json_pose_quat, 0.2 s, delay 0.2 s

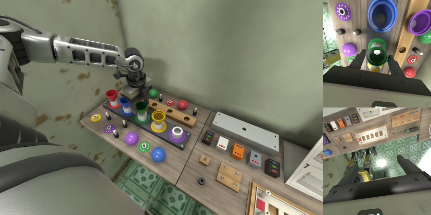R 265 -305 1211, 0 0 -100, 0 -100 0, 110. L 390 335 916, 0 0 -100, 100 -10 0, 63. Base. Head 33 46. Camera 108 44 1315, 58 38 -72, 55 -84 0
{"right": {"position": [0.265, -0.305, 1.211], "rotation": [0.000, 1.000, 0.000, 0.000], "gripper": 0.110}, "left": {"position": [0.390, 0.335, 0.916], "rotation": [0.000, 0.740, 0.672, 0.000], "gripper": 0.063}, "base": [0.000, 0.000, 0.000], "head": [0.578, 0.798]}

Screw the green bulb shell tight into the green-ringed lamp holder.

{"left": {"position": [0.390, 0.335, 0.915], "rotation": [0.000, 0.343, 0.939, -0.001]}, "head": [0.577, 0.798]}
